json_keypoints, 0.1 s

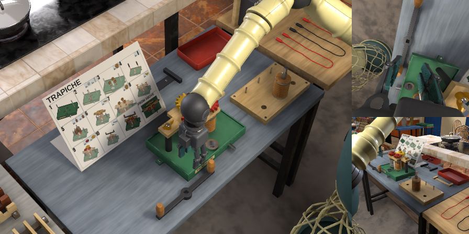R 576 340 130, 1 1 -100, 99 -14 1, 52. Base. Camera 43 1128 1407, 40 -52 -75, -80 -61 0
{"arm": {"points": [575.0, 338.3, 249.7, 540.4, 344.9, 129.5, 611.5, 334.9, 129.9]}, "base": [0.0, 0.0, 0.000]}

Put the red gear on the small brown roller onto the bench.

{"arm": {"points": [589.5, 302.6, 287.5, 554.2, 308.8, 167.5, 625.3, 298.8, 167.5]}, "base": [0.1, 0.0, 0.000]}
